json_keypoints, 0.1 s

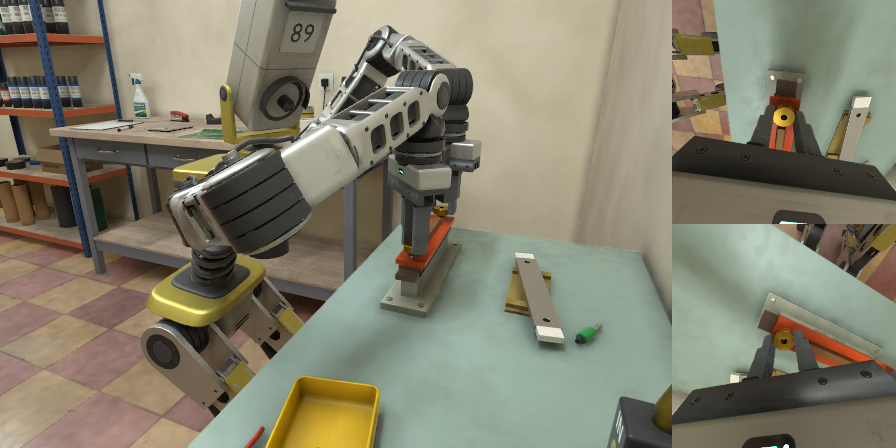R 368 -161 948, 0 0 -100, -55 83 0, 27. L 386 29 948, 0 0 -100, 98 -20 0, 27. Base. Camera 466 -777 1197, -32 89 -34, 94 33 -1
{"right": {"points": [367.8, -160.8, 1067.9, 381.1, -180.2, 947.9, 355.1, -141.0, 947.9]}, "left": {"points": [385.9, 28.3, 1067.5, 409.1, 23.9, 947.6, 363.0, 33.4, 947.5]}, "base": [0.0, 0.0, 0.000]}

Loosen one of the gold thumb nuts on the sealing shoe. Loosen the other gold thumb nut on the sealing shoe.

{"right": {"points": [367.9, -160.8, 1067.9, 387.4, -184.8, 947.9, 348.7, -136.4, 947.9]}, "left": {"points": [386.1, 28.2, 1067.3, 414.5, 24.9, 947.3, 357.9, 32.0, 947.3]}}
